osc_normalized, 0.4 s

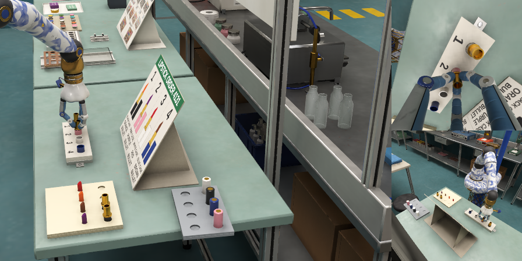R 464 354 62, 0 1 -100, 100 1 0, 12, tips 0 -12 146, 12 7 147, -14 8 147. Base. Camera 418 -1474 883, 22 88 -43, 97 -24 0

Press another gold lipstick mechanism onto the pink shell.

[-0.002, 0.002, -0.061, 0.000, 0.000, 0.000, 1.00, 0.000, 0.000, 0.000, 0.000, 0.000, 0.000, 0.000, 0.000, 0.000, 0.000, 0.000, 0.000]
